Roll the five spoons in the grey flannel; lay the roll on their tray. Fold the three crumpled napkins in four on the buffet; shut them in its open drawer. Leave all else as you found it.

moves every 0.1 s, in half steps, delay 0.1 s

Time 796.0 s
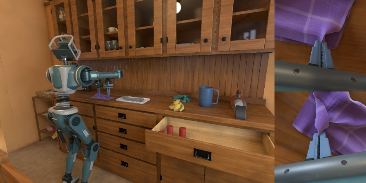C511 R412589680501600500404501473002e451523617 L376589707500600500418500557002e307503704

hold
R501502503 L500502504
R504506506499498502500 L501506507
R503514513499496502500 L501514512
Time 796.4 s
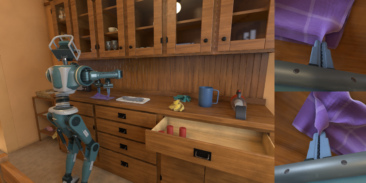C511 R412589681500600500404500473002e451523617 L376589707500600500418500557002e307503704

R504518515500496500500 L502518514498500499500
R504518515500496500500 L502518514
R504514513 L503516513500498500500
R504512511 L504514511
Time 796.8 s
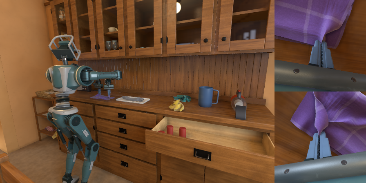C511 R413592684500600499405500470002e449525619 L376592710501600499417501557002e308506705

R503512508 L502514510
R503510508 L501512507
R501508507 L502508505
R501504503 L501504503
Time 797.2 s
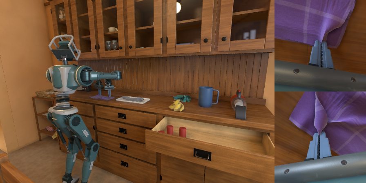C511 R413595686500600500405500470002e448527621 L377595712500600500417500556002e309508705

hold
L500500500
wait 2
R503502504 L502500501
R504502506500500500510 L503500504500500500510
R502502505
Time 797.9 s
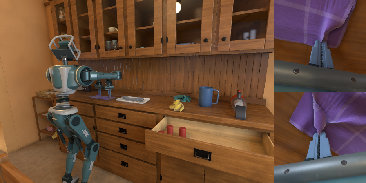C511 R414595686500600500405500470002e448527621 L377595712500600500417500556002e309509705

hold
R500500500
R501500498502500501508 L500500500500500500508
R505500498 L496500503
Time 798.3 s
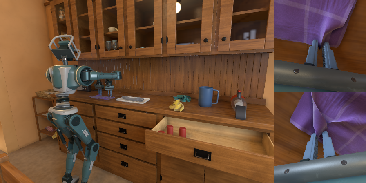C511 R414595687500600500405500470012e448527621 L377595713500600500417500556012e309509705

R508500497500500500506 L490500506500500500508
R512500495 L489500508
R514500494500500500504 L492500507500500500508
R520500492 L494500504
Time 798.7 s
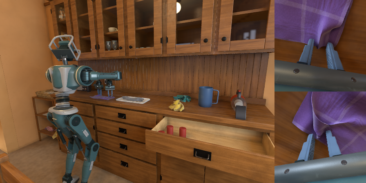C511 R416595686500600500405500470026e449527620 L376596714500600500417500556028e308509705

R522500491 L494500504500500500508
R523500489 L493500505
R523500489 L493500505500500500508
R526500488 L491500504
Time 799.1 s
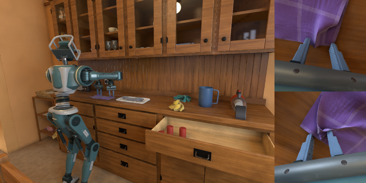C511 R420595684499600500405500470030e451527617 L374596715500600500417500556044e306509705

R525500490 L491500504499500502504
R523500489e509486487 L493500505
R521500490e508476488 L493500505
R514500494e504476497 L494500504
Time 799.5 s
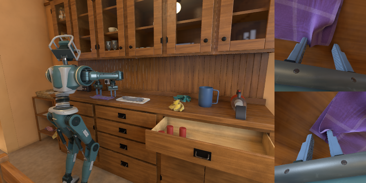C511 R425595682499600500405499470030e453526613 L373595716500600499417500556055e305509706

R506500496 L496500503e496494498
hold
hold
hold
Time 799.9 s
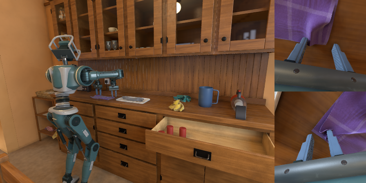C511 R427595681499600500405500470030e454522613 L372595717500600499417500556055e305508706

hold
R504500500500504500500 L500498500
R512500499500510500500 L498496499
R520500496498516499500 L497492501
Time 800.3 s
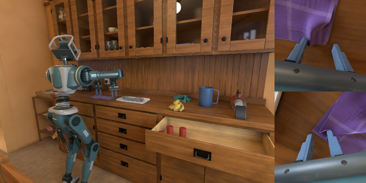C511 R428595681500600500404500472030e454523612 L372595716500600499417500556055e305508706

R524500496498520499500 L496490503
R528500498500522500500 L498488504
R528496498500522500526 L499488502500502500500
R520484496500520500500 L500482500501510498500
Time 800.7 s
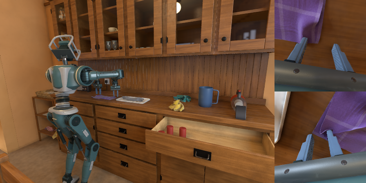C511 R433595680500600500401500487030e455523611 L371593717500600500417500556055e304507706

R512470495501520498500 L501474498501518498500
R505458494501522498500 L501466498500526500500
R505454494500522500500 L503462499500532500500
R505462494500520500500 L504470497500530500500
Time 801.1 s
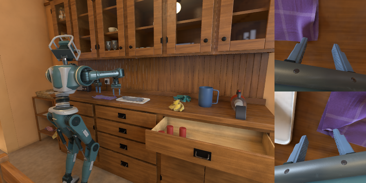C511 R436588679500600500400500503056e456520608 L372587717500600500427500568055e302505706

R500474496500514500500 L504478497500526500500
R493486492500510500500 L505488498500528500500e504492497
R485494490500508500500 L508494497500532500500
R481498488500506500500 L512498495502536501500
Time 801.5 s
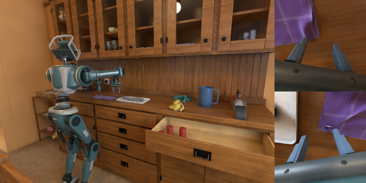C511 R435583678500600500401500513056e457517607 L373583716501600500444501583055e302503705

R481498488498506499500 L509500496502538501500
R482498487500506500500 L511498496500536500500
R479498487500506500500 L511498496500536500500
R481498488499506502500 L509498496500538500500
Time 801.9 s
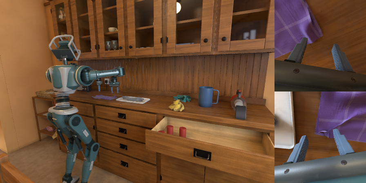C511 R431583675501600500402501518056e457517606 L375582715500600500468500595055e303504705

R481498488499506502500 L509498496500538500500e510500498
R479498487500508500500 L511500496500536500500
R479496487500506500500 L512498495500536500500
R482498487500506500500 L509498496500538500500
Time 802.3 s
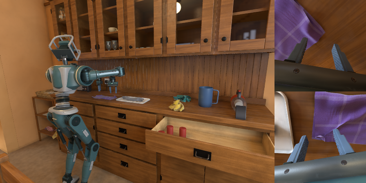C511 R426582672500600500403500523056e457516605 L377582714500600500496500600055e305505705

R482498487500506500500 L509498496500538500500
R481498488500506500500 L511498496500538500500
R481498488500506500500 L511498496500536500500
R479498487500506500500 L509498496501536498500e505498498
